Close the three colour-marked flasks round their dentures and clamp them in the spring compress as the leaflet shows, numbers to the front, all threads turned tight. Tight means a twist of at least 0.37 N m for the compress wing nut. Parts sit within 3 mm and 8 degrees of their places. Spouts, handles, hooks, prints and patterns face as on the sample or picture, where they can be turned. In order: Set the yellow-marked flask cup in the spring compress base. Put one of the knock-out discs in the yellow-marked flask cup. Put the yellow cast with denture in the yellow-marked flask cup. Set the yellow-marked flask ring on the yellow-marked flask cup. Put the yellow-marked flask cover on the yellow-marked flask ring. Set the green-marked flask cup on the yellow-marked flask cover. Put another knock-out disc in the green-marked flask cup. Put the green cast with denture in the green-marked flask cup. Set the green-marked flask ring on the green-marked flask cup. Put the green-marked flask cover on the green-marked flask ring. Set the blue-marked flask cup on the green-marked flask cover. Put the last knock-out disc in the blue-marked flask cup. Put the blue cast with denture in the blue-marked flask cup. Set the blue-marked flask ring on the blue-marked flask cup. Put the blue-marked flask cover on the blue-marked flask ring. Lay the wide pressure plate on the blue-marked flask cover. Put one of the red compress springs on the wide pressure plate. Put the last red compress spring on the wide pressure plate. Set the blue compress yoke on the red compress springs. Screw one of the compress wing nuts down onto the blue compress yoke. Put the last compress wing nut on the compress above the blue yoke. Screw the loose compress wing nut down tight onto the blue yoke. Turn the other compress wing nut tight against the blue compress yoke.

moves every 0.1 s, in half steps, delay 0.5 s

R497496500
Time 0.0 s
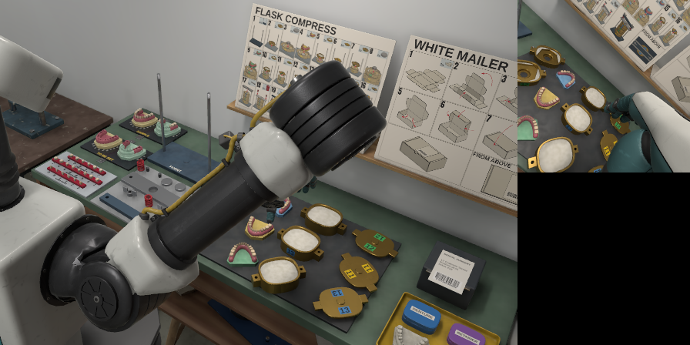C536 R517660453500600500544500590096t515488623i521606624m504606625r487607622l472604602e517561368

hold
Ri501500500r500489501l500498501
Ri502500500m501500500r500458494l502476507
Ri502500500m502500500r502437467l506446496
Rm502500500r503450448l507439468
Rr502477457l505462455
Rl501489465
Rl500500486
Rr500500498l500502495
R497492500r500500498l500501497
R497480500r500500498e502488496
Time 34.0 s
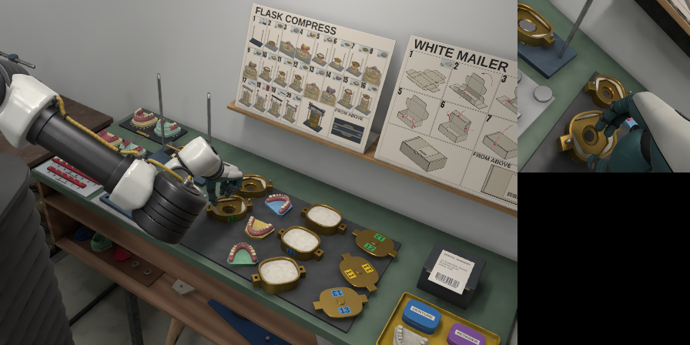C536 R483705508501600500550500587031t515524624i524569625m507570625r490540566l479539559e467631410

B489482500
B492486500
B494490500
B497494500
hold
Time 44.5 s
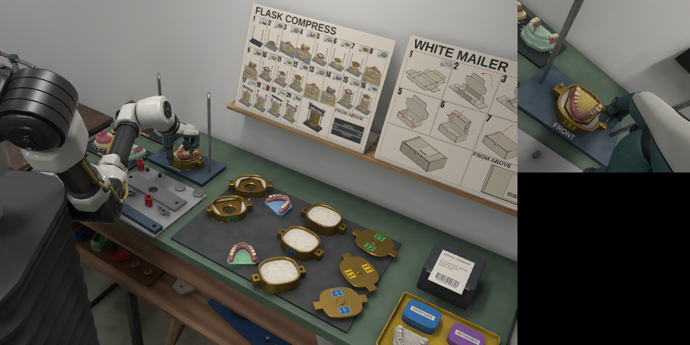C536 R451702549501600501552499585074t515503625i524592626m506591626r490541566l479539560e421664453

R627500456499506498500
R627500456499508498500
R627498456500508500500
R627500458500508500500
R629500458500508500500
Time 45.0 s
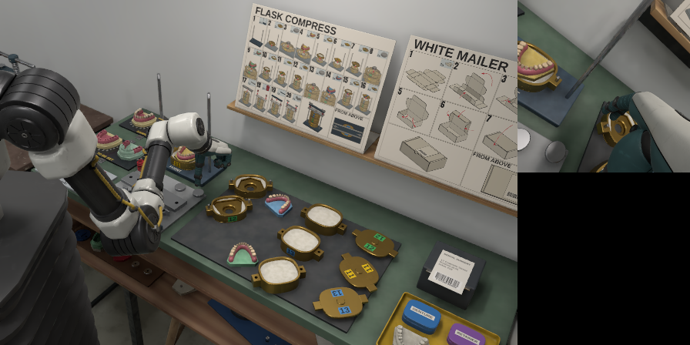C536 R477703531500600500557500582095t515492624i524602625m506601626r490541566l479539560e442668435

R627500458500508500500
R627500458500508500500
R627500458499508498500
R626498461499506498500
R622498460499506498500
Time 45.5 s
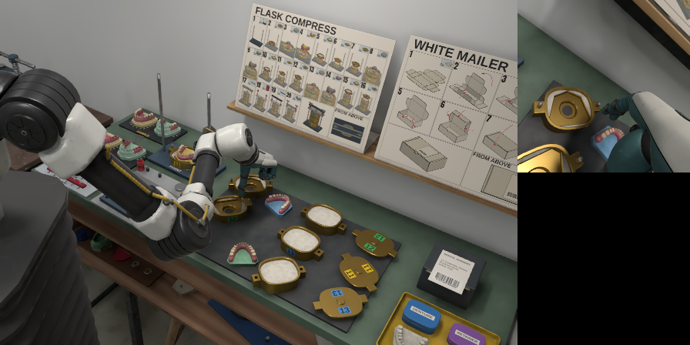C536 R507704521500600500562500579094t515492624i524601626m506601626r490541566l479539560e466658425

R604498465502506499500
R581498472501506498500
R544496485
R515496494
hold
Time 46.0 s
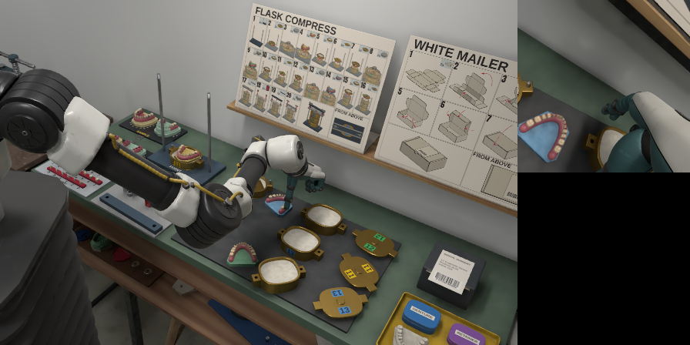C536 R537704512500600500566500575094t515492624i524601626m506601626r490541566l479539560e480646423

R496496499500500500500
hold
hold
hold
R498522499
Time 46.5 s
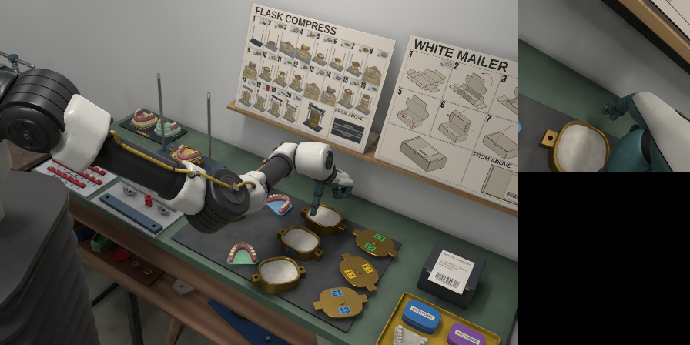C536 R551705508500600500568500573094t515492624i524601626m506601626r490541566l479539560e483641428

R498546501500502500500
R496560501
R496548501t500505500i500498500m500496500
R496530499
R497512497t500505500i500498500m500496500
Rt500499500i500497499m500496500
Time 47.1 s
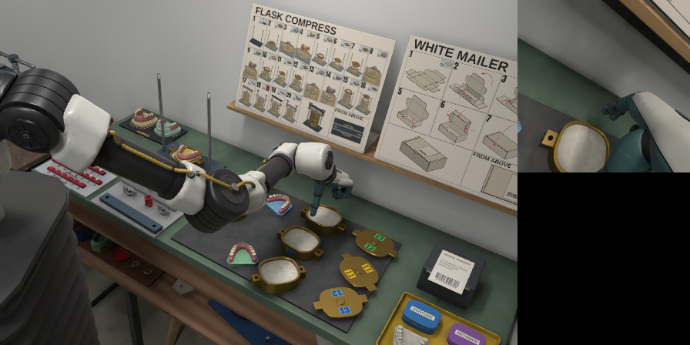C536 R552705508500600500568500573094t515492624i524601626m506601626r490541566l479539560e483642429

Rt500499500m500495500
Ri500497500m501500500
Ri500495500m500501500
Ri500495500
Ri500496500
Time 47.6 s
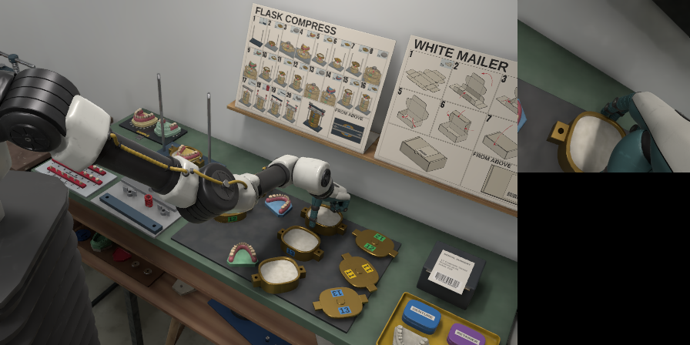C536 R551716508500600500569500573087t515496624i524599626m506597626r490541566l479539560e478644437

Rt500510502m500496500
Rt501529501i499488501m500486499r500500498l500500498
Rt502546496i499479500m500478497r500500497
R495494497t503548494i498475499m500477497l501500497
Ri498474499m500476497r500500497
R496492499m499475497r500500497l501501497
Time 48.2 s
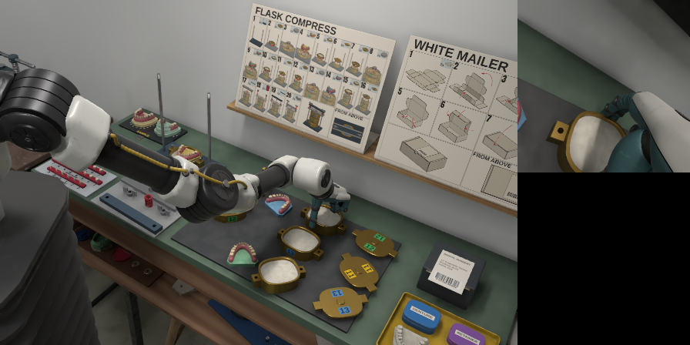C536 R552716508500600500569500573085t515495624i524593625m506597626r490541566l479539560e478644437

hold
Rr500500497l500500498
Rl500500498
R495484497
R495466497500498500500t501546494r500501498l500501498
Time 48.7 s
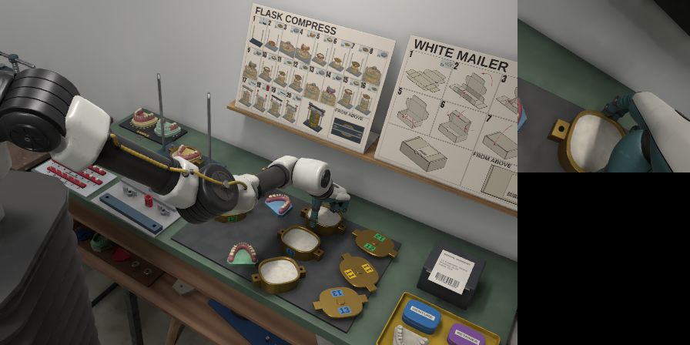C536 R551716508500600500569500573078t515500625i524593625m506595625r490540563l479539557e478644437

R488440495500492500500
R476414495502480499500
R453408489500464500500i499474499m501476497r500501498l500501499
R431422487500448500500
R416448485500436500500
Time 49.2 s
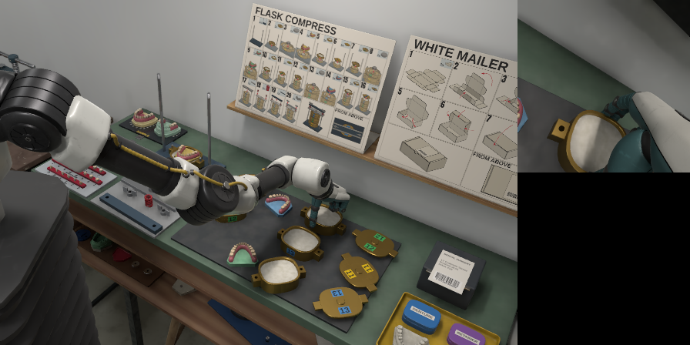C536 R551716508500600500569500572078t516500625i523593625m505595625r490540559l479540553e478645436

R411472487500430500500
R411484487500428500500
R411490489501428502500
R413492486501428502500
R413492486501428502500
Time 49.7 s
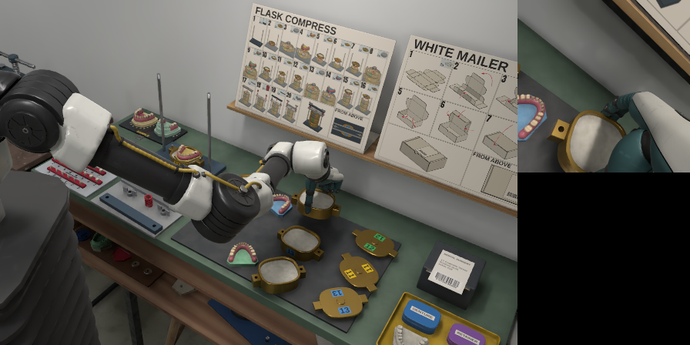C536 R542700506500600500548500587078t515500625i524592626m507595625r490542556l478542551e488637419

R413492486500428500500
R411490487500428500500
R411490487500428500500
R411490489501428502500
R411492489501428502500
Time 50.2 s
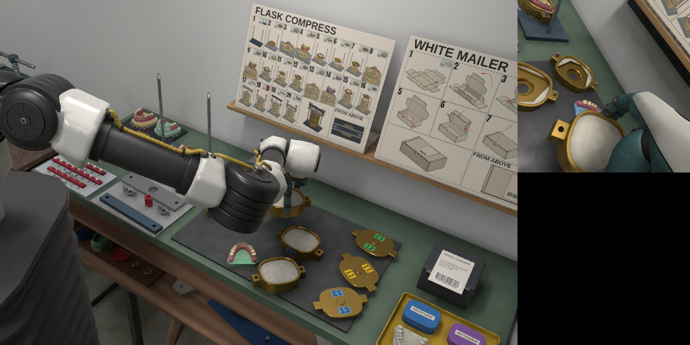C536 R522699503500600500493500600078t515500625i524592626m507595625r490542556l478542551e495622410

R411492489501428502500
R413494486500430500500
R413494486500430500500
R413496486500430500500
R411500489499428502500
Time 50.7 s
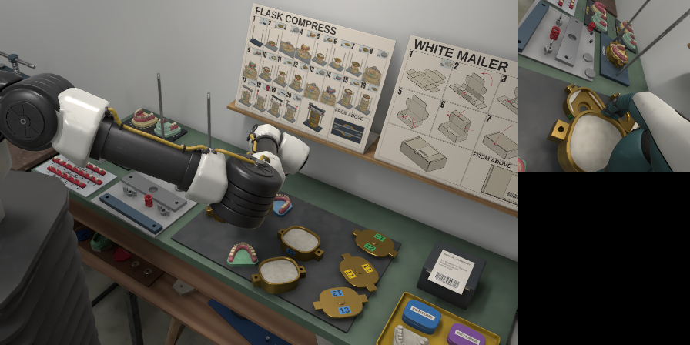C536 R502699500501600500439501580078t515500625i524592626m507595625r490542556l478542551e496620411

R415514488498432501500
R419532488498436501500t503546494m499475497r500501500
R435552490500448500500
R452568493500462500500
R474566495500478500500
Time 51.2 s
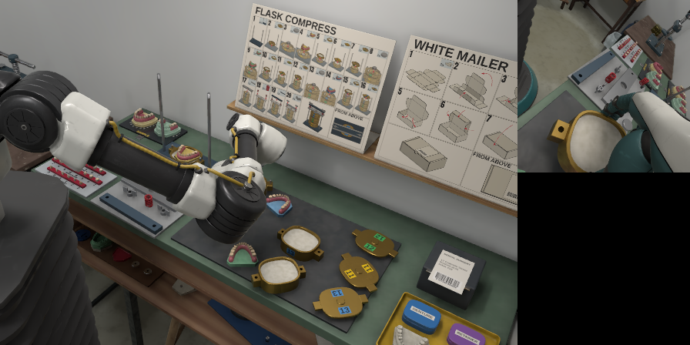C536 R482699497501600500406501534078t515500625i524592626m507595625r490542556l478542551e490633415

R484548496
R495522497
R498504499500500500500
hold
hold
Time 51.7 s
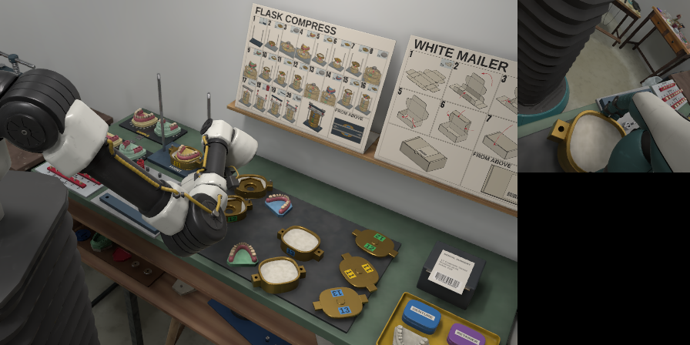C536 R467711495500600500400500491078t515500625i524592626m506595626r490543556l478542551e473652423

hold
hold
R500494500
hold
R500494500
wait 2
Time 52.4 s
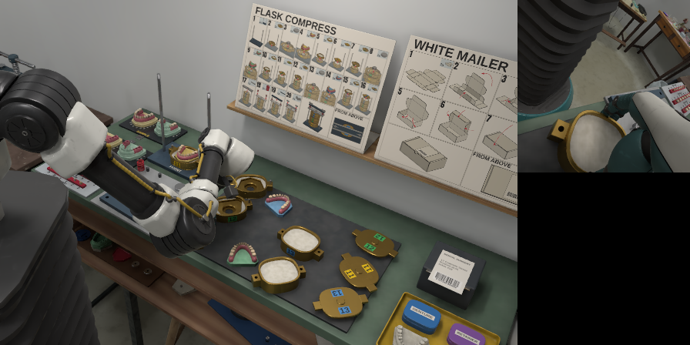C536 R466716495500600500401500488078t516500625i524592626m506595626r490543556l478542551e468656426

R498498499t501523500i499487500m500487499
Rt499500500i500500501m500499500
R498496499t500498500i500502500m500502500
Rt500497500i500504500m500504500
Rt500498500i500504500m500504500
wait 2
Rt500499500i500503500m500502500r500500503l501498502
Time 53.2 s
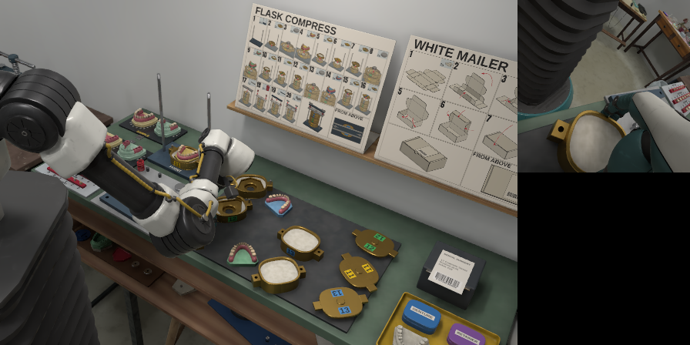C536 R466717495500600500401500488082t515498625i524594626m506595626r490543556l478542551e468656426

Rt500498500r500499504l501498505
R498488501r500498507l501498505
R498470501500502500500t500499500r500499504l500499502
R498458499500514500500r499501503l500500502
R499460498499536498500r500500502l500500502
R497470497500556500500t500499500i500501500r500500502
R497480497500572500500l500500502
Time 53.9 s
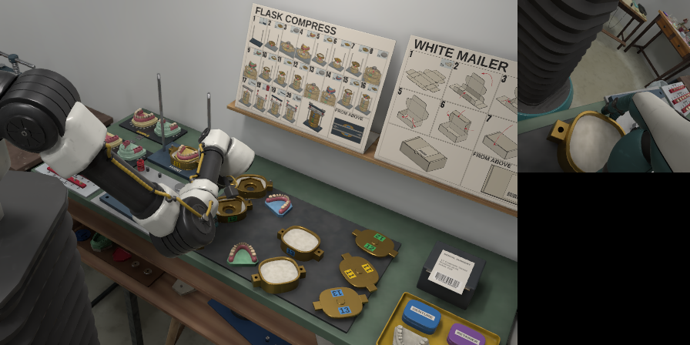C536 R466716495500600500401500488093t515493625i524601626m506601626r490542559l479540554e468656426

R497486497500580500500r500499501
R497490497500584500500r500499501
R497492497502584499500r500499501
R498494499502584499500l501500501
R498494499502586499500
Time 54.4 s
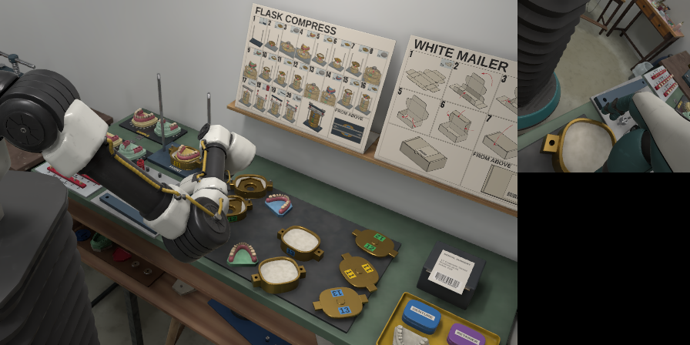C536 R466709494500600500401501513094t515492624i524602626m506601626r490541564l478539558e475651419

R496494499502584499500
R494494500502584499500
R496494499502584499500
R496494499500586500500
R498494499500586500500
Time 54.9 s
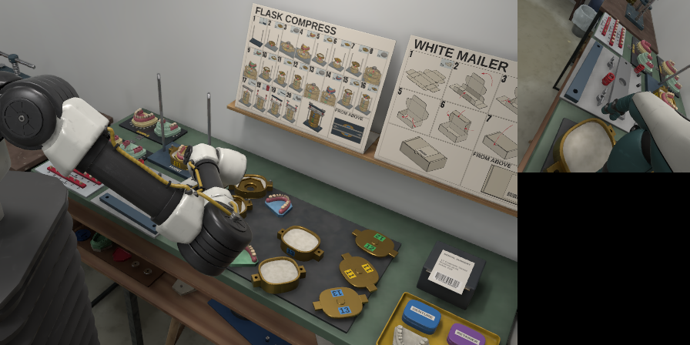C536 R466708494501600499431501572094t515492624i524602626m506601626r490540566l479539559e485639402

R498494499499586498500
R498496501499586498500
R498496501499586498500
R498496501498586499500
R498496499498584499500
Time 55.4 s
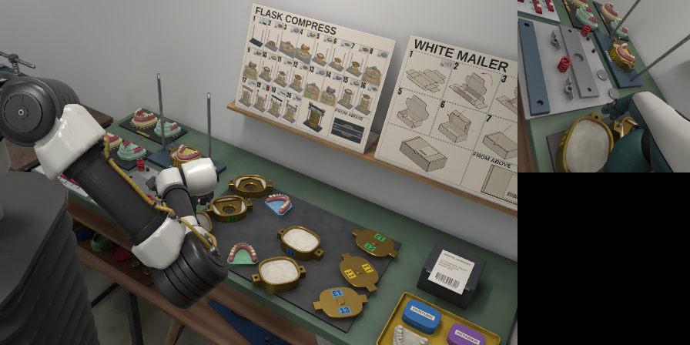C536 R465707493500600500491500600095t515492624i524602626m506601626r490540566l479539560e476646391

R496496499498584501500
R496498499498576501500
R496496499498564499500
R496498499498542499500
R498498501498522499500
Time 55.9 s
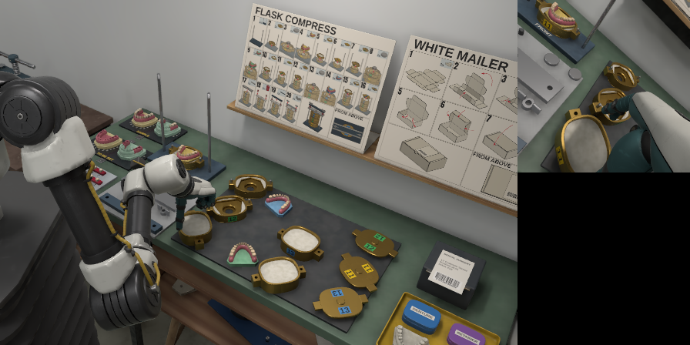C536 R465705493500600501556499583095t515492624i524602626m506601626r490540566l479539560e449664391

hold
R498498501
hold
R496500501
R501508510
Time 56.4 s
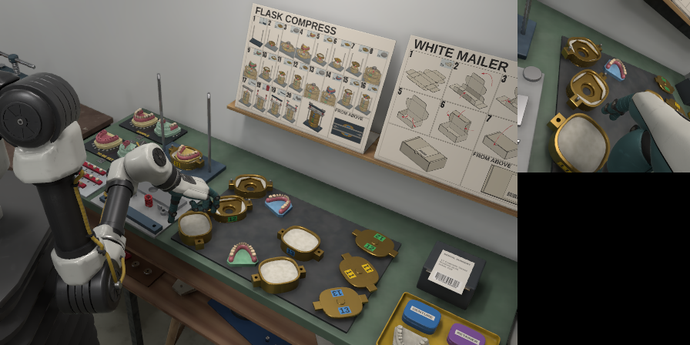C536 R465705492500600501589500545095t515492624i524602626m506601626r490540566l479539560e429672402

R505520517
R506536515
R502548508
R499544502
R498534501t500505500i500497500m500496500
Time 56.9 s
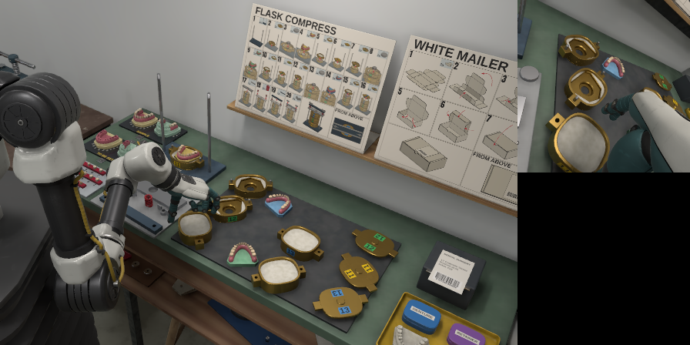C536 R465705492500600500590500544095t515492624i524602626m506601626r490540566l479539560e428672403

R498518501
R498508501t500504500i500497500m500496500
Rt500504500i500497500m500496500
Rt500505500i500496500m500496500
Rt500499500i500499500m500496500
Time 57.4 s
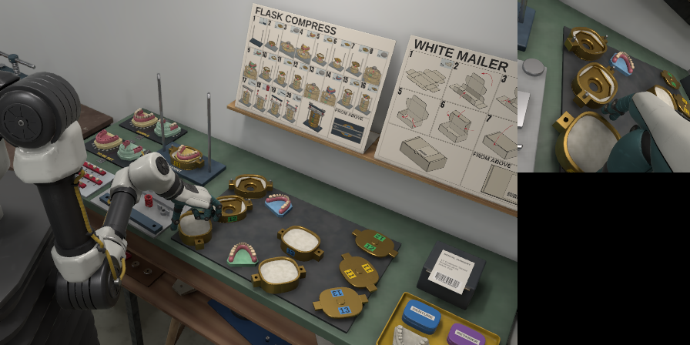C536 R466714495500600500590500544094t515492624i524602626m506601626r490540566l479539560e428672405

Rt500501500i500501500m500500499
Rt500519501i499493501m500492499r500500499l500500499
Rt501537498i499483502m500483499r500500497l500500497
Rt503549493i498476501m500476497
Rr500500497l501500497
Rt502548492i499476500m500476497r500500497l501501497
R499498502r500500497
Rr500500497l500500498
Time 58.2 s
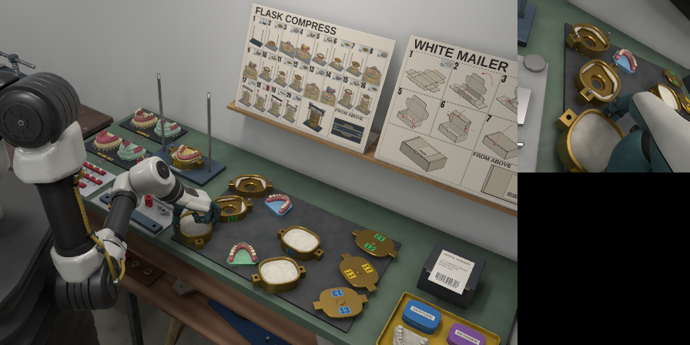C536 R466716495500600500590500544081t515499625i524597626m506594625r490540566l479539560e428672405

Rr500500497l500500498
hold
hold
R499482502r499501499l500501498
R497460505
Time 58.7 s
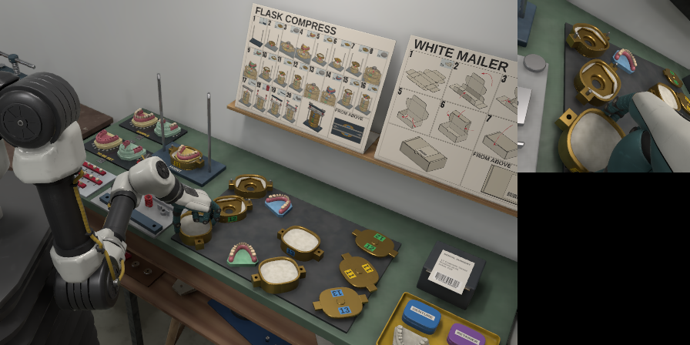C536 R466716495500600500590500544078t516501625i524595626m506593625r490540561l479540555e428672405

R493428519500496500500
R486406537500492500500i498476500m499475496r500501499l500501499
R476402566500484500500
R470418588500478500500
R463444609500472500500r500502499
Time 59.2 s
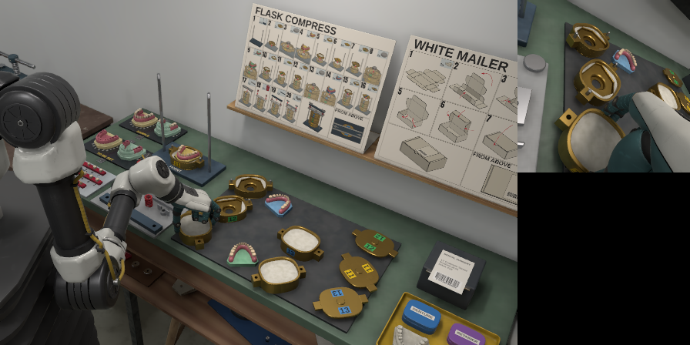C536 R466715495500600499590500544078t515502625i524595626m507594625r490540558l479541552e428672405

R462468618500470500500
R460486620500470500500
R461490622502470499500
R460494620502470499500
R458492621502470499500
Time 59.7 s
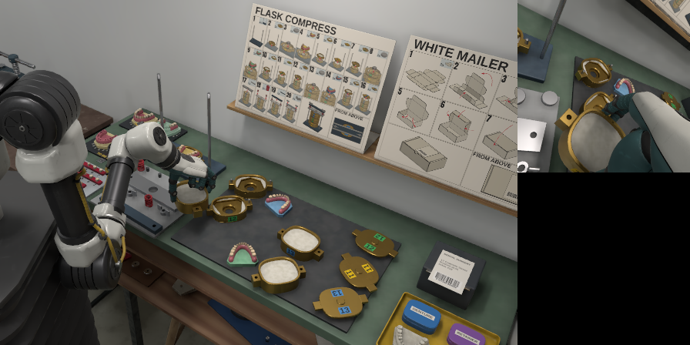C536 R462697508500600500585500553078t515502625i524595626m506594625r490541557l478542551e426673417

R460494620502470499500
R467492620502468499500
R477492619502468501500
R489494612502470501500
R509502595502476501500
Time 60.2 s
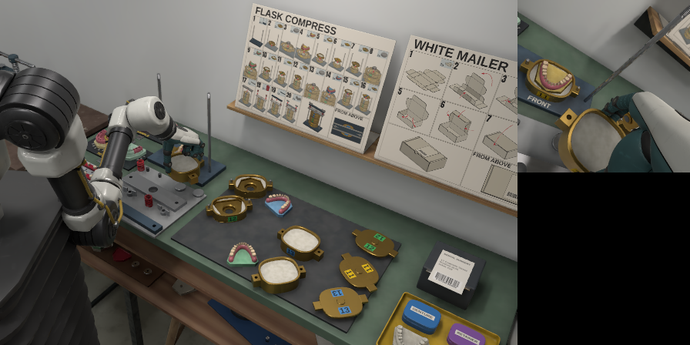C536 R453696536500600499569501572078t515502625i524595626m506594625r490543556l478542551e420669441

R523514570502480499500
R525526543502488499500
R516534518502494499500
R506524505
hold
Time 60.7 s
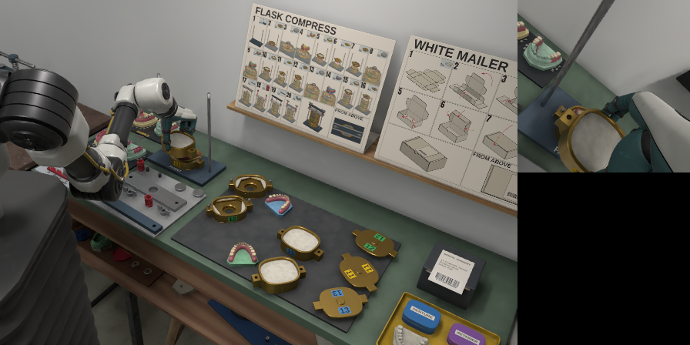C536 R448696564500600499549501587078t515502625i524595626m506594625r490543556l478542551e419658463

Rt504547491
R499492496502500499500
R499494496
hold
R497494497
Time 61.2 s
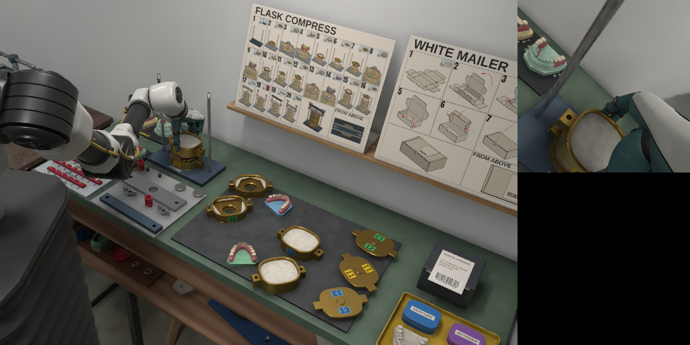C536 R452703572500600499542501591078t515502625i524595626m506594625r490543556l478542551e423651472

R496498495
R496502495
R499504496
R499504496
R499504498
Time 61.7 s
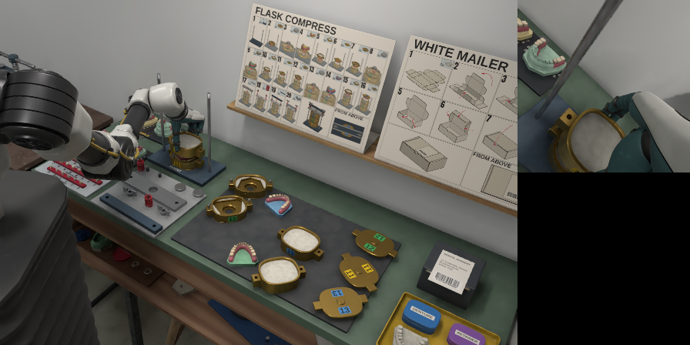C536 R452703572500600500542500591078t515502625i524596626m506594625r490543556l478542551e423651472

R498504499
R498504499
R498504499
R497504497
R497502497
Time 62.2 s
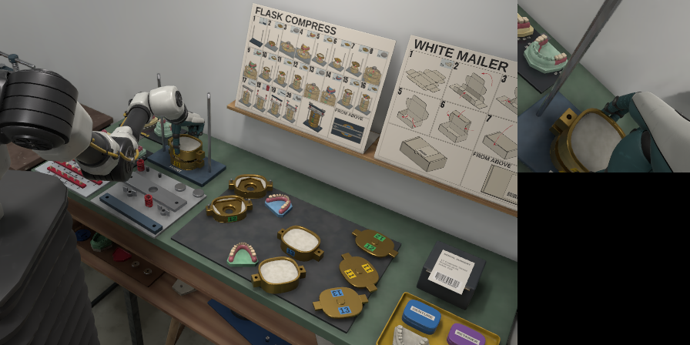C536 R452706572500600500542500591078t516502625i524596626m506594625r490543556l478542551e423651471

hold
hold
R499496498t502538496i499480501m500480498
R500498500t501515501i499493501m500492500
Rt500499500i500501500m500501500
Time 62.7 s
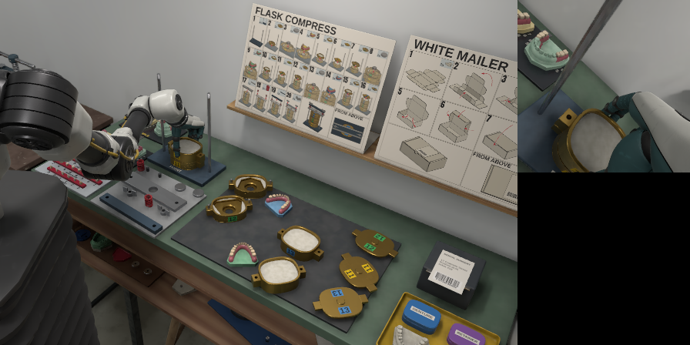C536 R452708572500600500542500591078t516502625i524595626m506594625r490543556l478542551e423651472

R498496499t500498500i500503500m500503500
Rt500497500i500505500m500505500
Rt500492499i500507499m500509500r500499502l500499501
Ri500504499m500505500r500498506l500498505
Rt500496500i499500500r500499504l500498504
Rr500499503l501499506
